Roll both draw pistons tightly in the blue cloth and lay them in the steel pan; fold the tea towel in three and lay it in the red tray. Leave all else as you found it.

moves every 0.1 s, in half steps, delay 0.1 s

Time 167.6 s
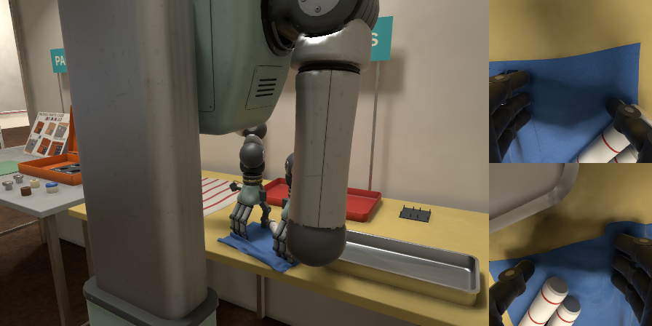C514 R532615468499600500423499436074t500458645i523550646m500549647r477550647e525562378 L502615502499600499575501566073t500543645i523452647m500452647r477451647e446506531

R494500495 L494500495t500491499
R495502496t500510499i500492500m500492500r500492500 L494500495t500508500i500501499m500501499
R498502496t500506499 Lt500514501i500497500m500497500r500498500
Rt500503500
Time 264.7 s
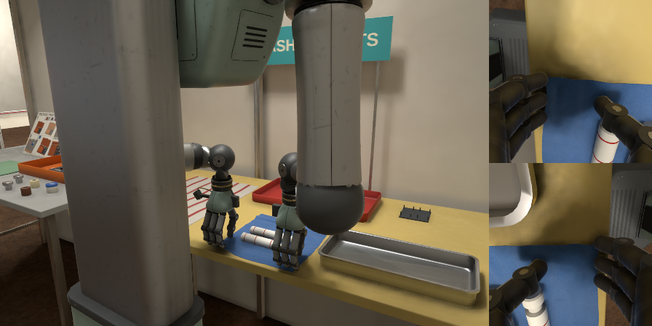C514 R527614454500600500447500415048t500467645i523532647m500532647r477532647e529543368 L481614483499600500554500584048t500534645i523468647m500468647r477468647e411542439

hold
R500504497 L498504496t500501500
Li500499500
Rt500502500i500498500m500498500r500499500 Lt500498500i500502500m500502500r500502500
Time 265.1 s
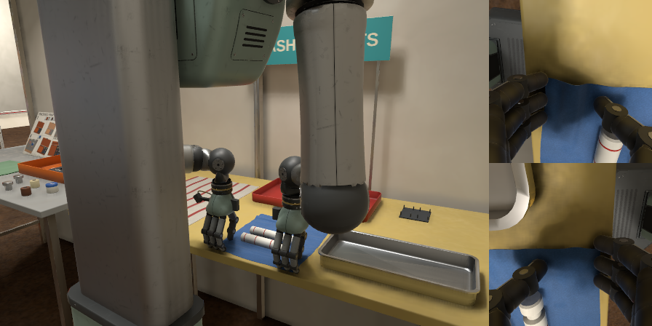C514 R527615454499600500447500415048t500467645i523532647m500532646r477532646e529543368 L481615484500600500554500584047t500533645i523469647m500468647r477468647e411542439

R498502496t500505500i500495500m500495500r500495500 Lt500495500i500505500m500505500r500505500
L498502496
R498500496t500505500i500495500m500495500r500495500 L497502495t500495500i500506500m500505500r500505500
R498500496t500505500i500495500m500495500r500495500 L497502495t500495500i500506500m500505500r500505500
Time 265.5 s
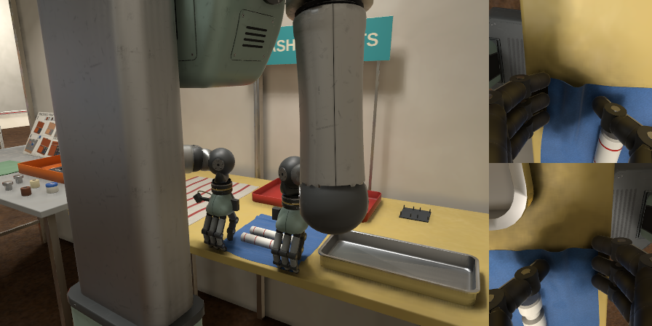C514 R527615454499600500447500415041t500470645i523529647m500528646r477528646e529543368 L481615483500600500553500584041t500531645i523472647m500472647r477472647e410542439

Rt500505500i500495500m500495500r500496500 L497502495t500495500i500505500m500505500r500505500
R498500496t500505500i500495500m500496500r500496500 L497502495t500495500i500505500m500505500r500505500
R497500495t500505500i500495500m500496500r500496500 L495502493t500495500i500505500m500505500r500505500
Rt500505500i500495500m500496500r500496500 Lt500495500i500505500m500505500r500505500
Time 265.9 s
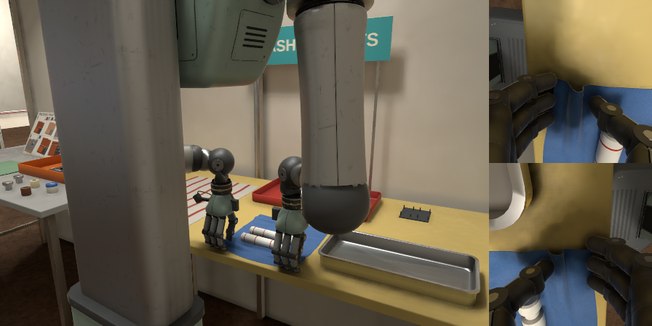C514 R527615453500600500447500415030t500475645i523523647m500523646r477523646e530543367 L481615483500600500554500584031t500526645i523478647m500478647r477478647e410541439

R497500495t500505500i500495500m500496500r500496500 L497502495t500495500i500505500m500505500r500505500
Rt500505500i500495500m500496500r500496500 L497502495t500495500i500505500m500505500r500505500
R498500496t500505500i500495500m500496500r500496500 L495502493t500495500i500506500m500505500r500505500
R498500496t500505500i500495500m500496500r500496500 Lt500495500i500506500m500505500r500505500
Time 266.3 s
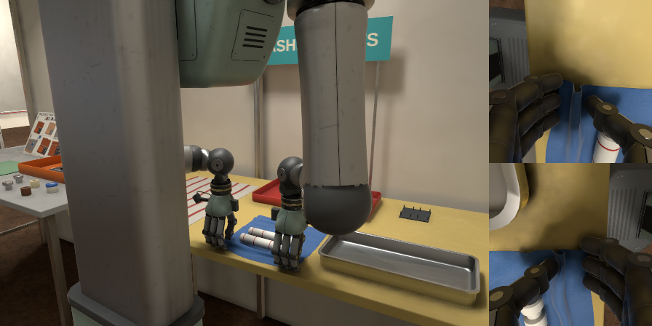C514 R526615453500600500447500415021t500480645i523517647m500518646r477518646e530543366 L481615483500600500554500584020t500522645i523484647m500484647r477484647e409541439

Rt500505500i500495500m500496500r500496500 Lt500495500i500506500m500505500r500505500
Rt500505500i500495500m500496500r500496500 L498502496t500495500i500506500m500505500r500505500
Rt500505500i500494500m500496500r500496500 Lt500496500i500506500m500506500r500505500
Rt500505500i500494500m500496500r500496500 L498502496t500496500i500506500m500506500r500505500
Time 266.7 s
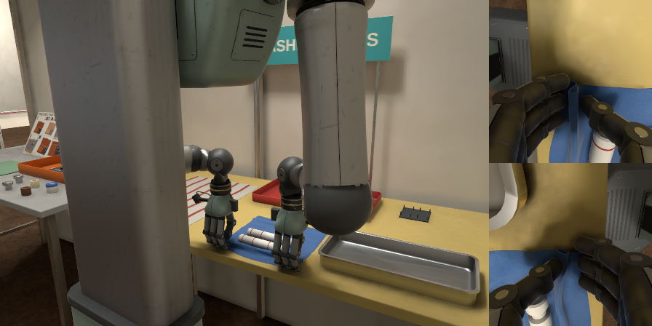C514 R526615452500600500447500415011t500485645i523512647m500514646r477514646e530543366 L481615482500600500554500584009t500517645i523491647m500490647r477490647e409541439

R500502497t500505500i500494500m500496500r500496500 L497502495t500496501i500506500m500506500r500505500
Rt500505500i500494500m500496500r500496500 Lt500496501i500506500m500506500r500506500
Rt500505500i500494499m500496500r500496500 Lt500495500m500506500r500506500
Rt500505500i500495499m500496500r500496500 Lt500495500r500505500
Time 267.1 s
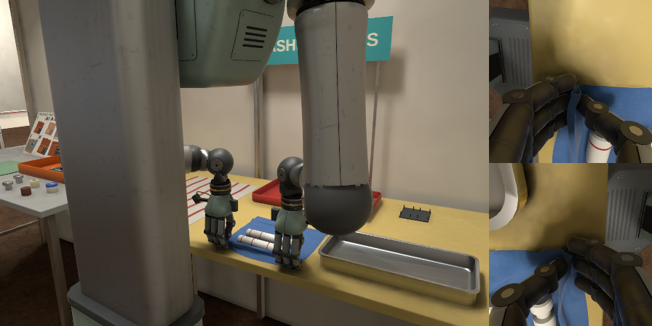C514 R526615452500600500447500415002t500490645i523505647m500509646r477509646e530543366 L480614482500600500554500584000t500513645i523498647m500496647r477496647e409541439

Rt500505500m500495500r500495500 Lt500495498i500503499m500504498r500502499
R498502496t500501500i500498500r500495500 Lt500489495i500505497m500508496r500505497
R498502496t500500499m500498499r500495500 Lt500483492i500508496m500511495r500507496
R498498499t500503499i500501500m500497499r500499500 L498498496t500483492
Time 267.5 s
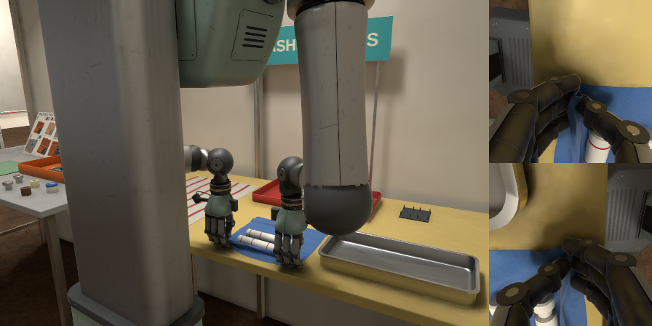C514 R526615452500600501447500415000t500491646i523501646m500508648r477505647e530543366 L480614482500600500554500584000t500512645i523501646m500495648r477500646e409541439

R498492499t500510496i500498499m500495498r500498499 L498492496
R498482499t500515493i500495497m500492496r500496497 L500482497
R497474500t500517492i500493497m500490496r500494497 L500474497
R498474499 L498476496
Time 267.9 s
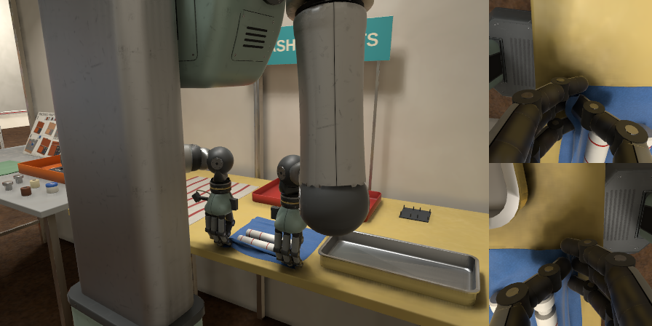C514 R526612452500600500447500415000t500493645i523498645m500510648r477501645e527543366 L481612482500600500554500584000t500509645i523507643m500494649r477504644e412541434

R498480499r500497499 L500480497
R498490499m500487495
L500496500
hold
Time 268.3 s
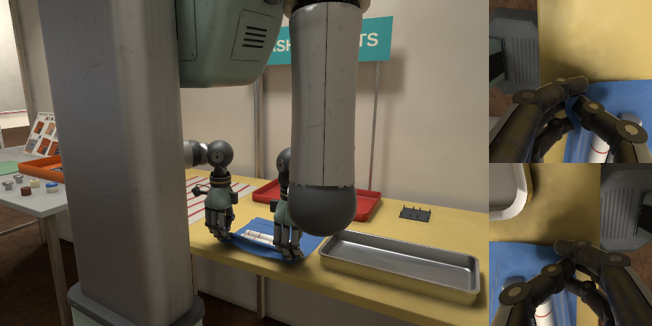C514 R526609452500600500447500415000t500495644i523494643m500511648r477498644e524543366 L481609481500600500554500584000t500509645i523508643m500493649r477504644e414541431

hold
hold
hold
hold
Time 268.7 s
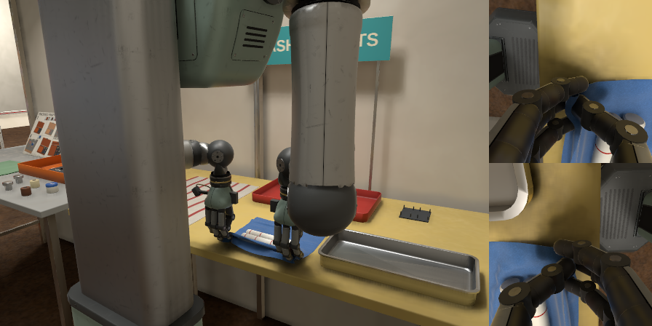C514 R526609452500600500447500415000t500495644i523494643m500511648r477498644e524543366 L481609482500600500554500584000t500509645i523508643m500493649r477504644e414541431

hold
hold
R505490507 L505490507
R513480519 L511480517
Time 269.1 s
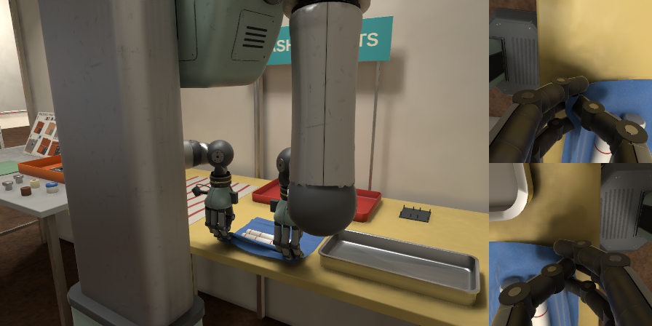C514 R526609453500600500447500415000t500495644i523494643m500511648r477498644e524543366 L481609482500600500554500584000t500509645i523508643m500493649r477504644e415541431

R521476534 L523476532e546504495
R528478545 L529478546
R533486554 L534486552
R534494555 L536494557m500514494
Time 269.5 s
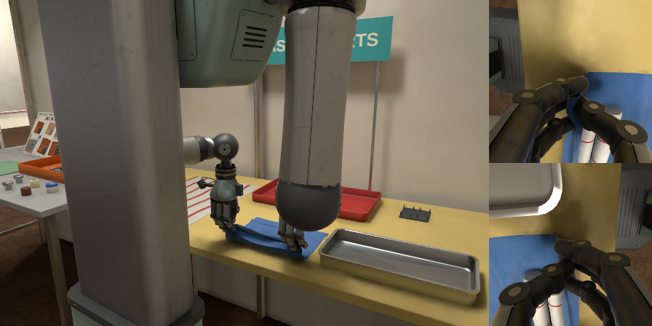C514 R531604461499600500447500415000t500496644i523494643m500511648r477498644e521544376 L486604490500600500554500584000t500509645i523508643m500493649r477504644e426543433

R536500557m500486495 L536498557
R537502555 L536502557
R537504555 L534504555
R534506555501502498500 L534506555
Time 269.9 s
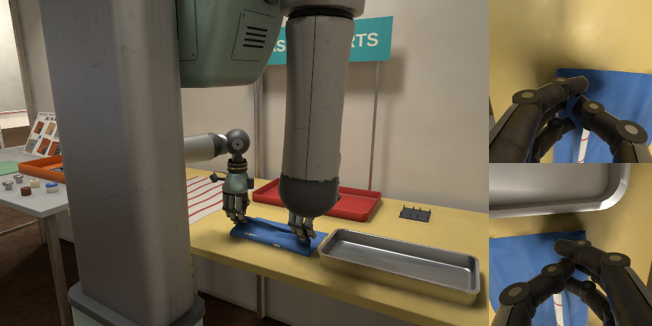C514 R539605473499600500447500415000t500496644i523494643m500512648r477498644e526543389 L494605502500600500554501584000t500509645i523508643m500493649r477504644e435544444

R536510554 L536512554
R534516550 L531516550
R527524539 L525522539
R516528524 L516528524
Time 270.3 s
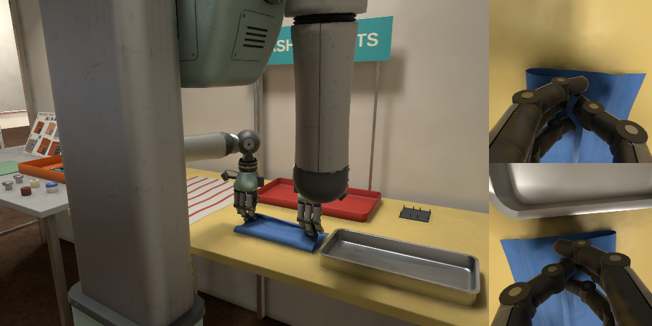C514 R546608485500600500446500416000t500496644i523494643m500512648r477498644e534541400 L501608514499600500554501584000t500509645i523508643m500493649r477504644e439543458

R506522508 L505524510
R500514497 L498514499
R498506493 L497506495
R498502496
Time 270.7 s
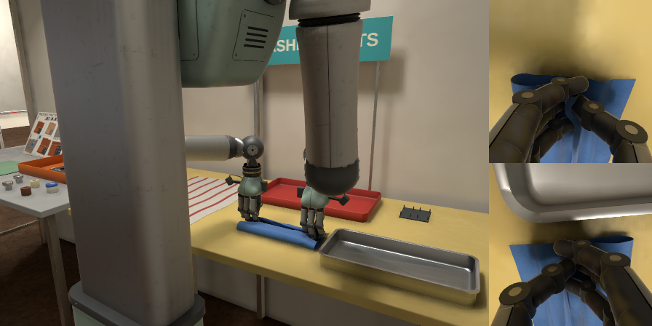C514 R547613487500600500446500416000t500496644i523494643m500512648r477498644e537541401 L502613516499600500554500584000t500509645i523508643m500493649r477504644e438542461

hold
hold
hold
hold
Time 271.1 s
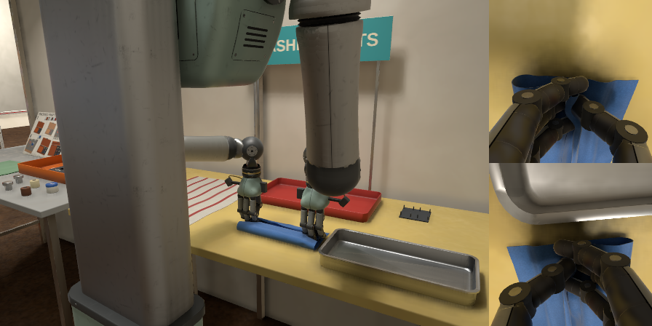C514 R547613487500600500446500416000t500496644i523494643m500512648r477498644e537541401 L502613516500600500554500584000t500509645i523508643m500493649r477504644e438542462

Ri500501500r500499499 Lt500487493i500499500m500513494r500500499
R500496497t500502497i500509502m500494496r500507501 L500496497t500495496i500490502m500504496r500492501
Rt500487500i500524504m500507498r500520503 Lt500510500i500477504m500490499r500484503
R500496500t500477501i500528503m500514498r500525502 L498496499t500519501i500474503m500487498r500471503
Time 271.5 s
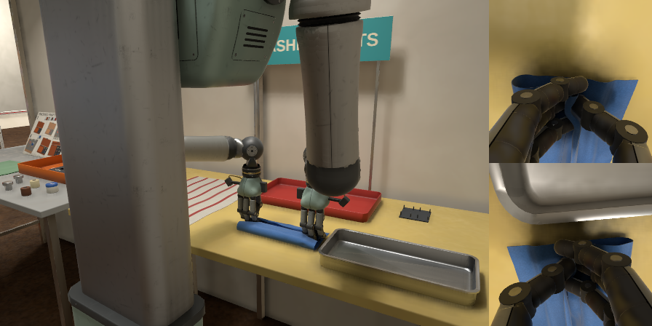C514 R547613487500600500446500416000t500496644i523496643m500512648r477499644e537541401 L502613516500600500554500584000t500509644i523505643m500493648r477503643e438542461

R500496500t500476501i500520501m500516499r500518501 L498496499t500520502i500475502m500483499
R498492499t500484501i500514500m500510500r500513500 L500494500t500513501m500486500r500482501
R498484499t500493500 L500484500r500492500
R501472498 L501470498m500496500r500497500
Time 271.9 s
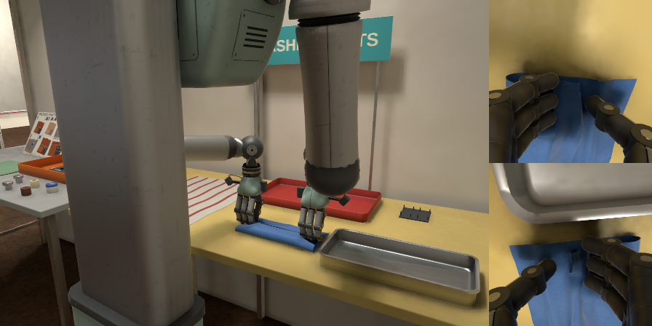C514 R547612487500600500446500416035t500473645i523523646m500526646r477524646e536541401 L502612516500600500554500584034t500527645i523476647m500476647r477474647e438542461

R504458498 L502460494500496500500
R508454496 L505456488500490500500
R525462492 L512468471500472500500
R547472488 L520484451500454500500
